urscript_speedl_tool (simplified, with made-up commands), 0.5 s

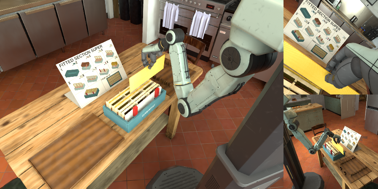R 54 621 895, -3 100 5, -76 -6 65, 0, tips 20 46 148, 30 64 150, 8 63 150, -13 50 71. Base. Camera 871, 2 69 72, 100 -2 0

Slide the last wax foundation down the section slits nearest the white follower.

speedl(in_tool([0.201, -0.075, 0.001, -0.02, 0.00, 0.00]), a=5)
rq_move(255)
set_thumb([0.000, 0.000, 0.000])
set_index([0.000, 0.000, 0.000])
set_middle([0.000, 0.000, 0.000])
set_ring([0.000, 0.000, 0.000])
set_base([0.000, 0.000, 0.000])
